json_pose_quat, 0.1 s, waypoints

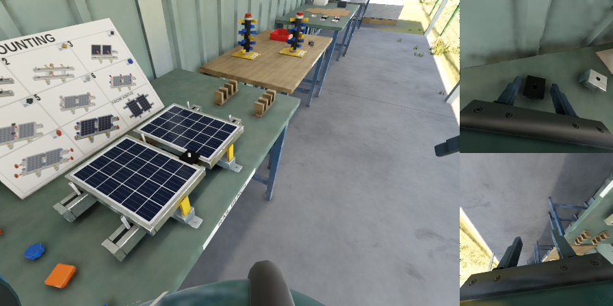R 439 -351 262, 51 0 -86, -2 100 -1, 60. L 215 889 30, 56 49 -66, 65 -76 -1, 60. Base. Head 8 43. Camera 111 13 509, 72 11 -68, 15 -99 0
{"right": {"position": [0.439, -0.351, 0.262], "rotation": [0.265, -0.011, 0.964, -0.004], "gripper": 0.060}, "left": {"position": [0.215, 0.889, 0.030], "rotation": [0.147, -0.856, -0.314, -0.383], "gripper": 0.060}, "base": [0.000, 0.000, 0.000], "head": [0.148, 0.749]}

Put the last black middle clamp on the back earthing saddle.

{"right": {"position": [0.439, -0.351, 0.261]}, "left": {"position": [0.215, 0.889, 0.027], "rotation": [0.147, -0.857, -0.313, -0.382]}, "head": [0.144, 0.750]}
